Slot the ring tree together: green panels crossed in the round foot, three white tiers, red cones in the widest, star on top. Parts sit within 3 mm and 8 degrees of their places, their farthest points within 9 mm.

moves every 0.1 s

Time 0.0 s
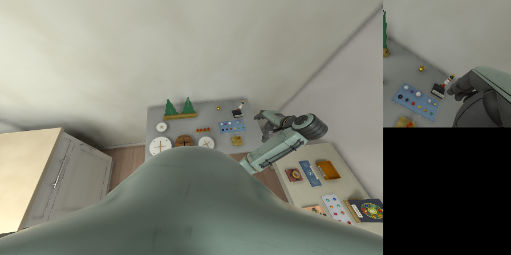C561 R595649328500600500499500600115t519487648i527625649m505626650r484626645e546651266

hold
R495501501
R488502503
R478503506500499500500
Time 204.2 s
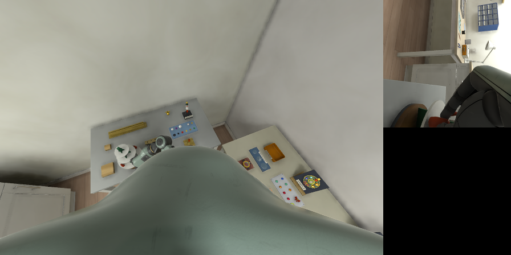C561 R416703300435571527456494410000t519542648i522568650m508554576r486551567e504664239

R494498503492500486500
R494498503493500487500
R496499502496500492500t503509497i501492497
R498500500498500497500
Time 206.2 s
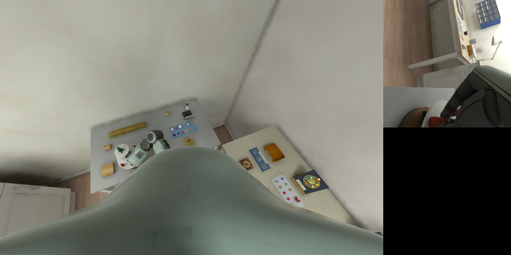C561 R414703301449584520455494411000t520542648i522568650m508554576r486551567e499664247

Rt501502500i500498500
Rt500499500i500501500
hold
Rt500499500
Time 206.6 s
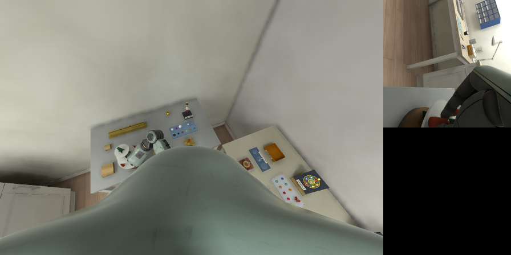C561 R414703301449583520455494411002t519540648i522569650m508554576r486551567e499664247

Rt500499500i500501500
Rt500497500i499503500
Rt500495500i499507500m500499503r500499503
Rm500500505r501497507
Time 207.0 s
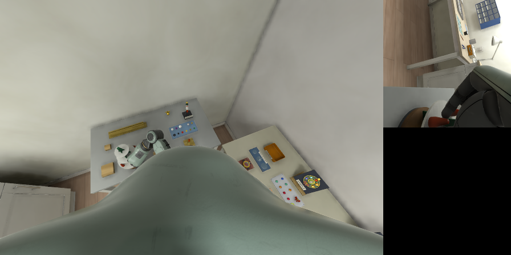C561 R414703301449583520455494411007t519537648i521572650m508553577r486551568e499664247

Rt500498500m500497506r501497508
R500499500m500499507r500499507
R503494499i500501500m500501505r500500505
R507488497m500501505
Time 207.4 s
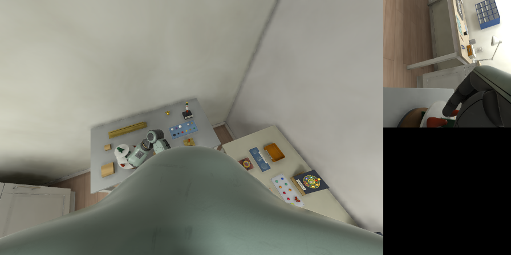C561 R415701301449583520455494411011t519535648i521577650m508553585r486548578e499664246

R511481496r500500502
R512477495m499500503
R509479496
R505485498
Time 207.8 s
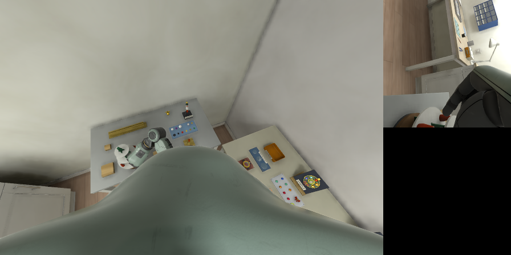C561 R420692299449583520455494411011t519535648i521577650m508552589r486548579e500664245

R502493499m500500501
hold
hold
R503498505499503500500t500497500i499503500
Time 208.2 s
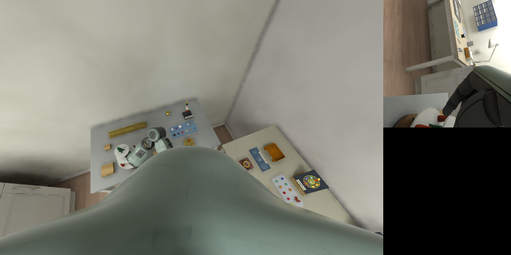C561 R420691299449584520455494411011t519535648i521577650m508552589r486548579e501664244

R507495512498508500500t500493501i499506500
R511493519497513500500t500492501i499508500
R515492525496518500500
R518491532496523500500
